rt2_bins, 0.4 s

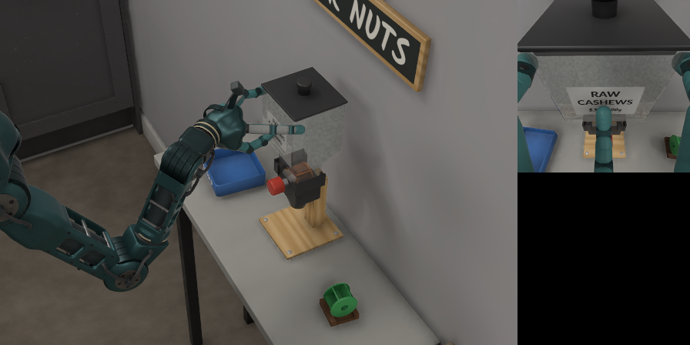R 635 -59 353, 92 -17 -35, -33 -82 -47, 107, tips 0 -84 151, 74 43 151, -14 8 146. Base. Camera -126 -974 1343, 45 57 -69, 78 -62 0

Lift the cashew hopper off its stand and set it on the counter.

0 128 128 142 128 128 128 95 128 128 128 128 128 128 128 128 128 128 128 128
